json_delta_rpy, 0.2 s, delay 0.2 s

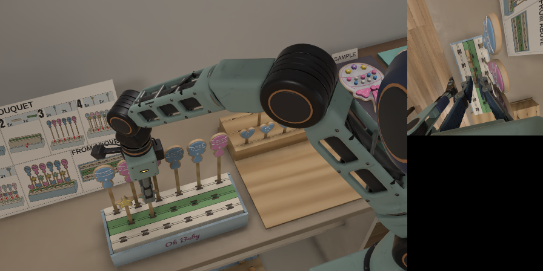R 415 416 190, 4 0 -100, 100 1 4, 16. Base. Camera -210 452 1095, 62 -18 -76, -32 -95 -3

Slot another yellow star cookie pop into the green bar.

{"arm": {"position": {"x": -2.2, "y": -4.7, "z": 21.2}}}
